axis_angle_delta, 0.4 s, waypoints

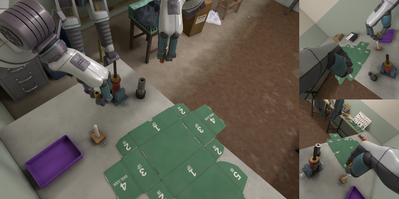R 656 -175 997, 3 4 -100, 76 64 5, 5, tips 21 44 153, 30 70 155, 5 69 154. L 628 62 1060, 5 -2 -100, -92 39 -5, 4, tips 22 -44 153, 30 -66 154, 6 -71 154. Base. Camera 999 -250 1491, -44 35 -83, 49 86 11

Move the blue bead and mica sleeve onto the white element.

right position: 3.9 -3.7 -4.6; rotation: -0.29 -0.93 -0.23 0.4; gripper: 0.0; thumb: 0.1 0.7 -0.2; index: 0.0 -0.5 -0.2; middle: 0.1 -0.3 -0.1
left position: 0.0 0.0 0.0; gripper: 0.0; thumb: -0.1 -0.9 -0.4; index: 0.0 0.4 -0.2; middle: 0.0 0.6 -0.3
base: 0.0 0.0 0.0
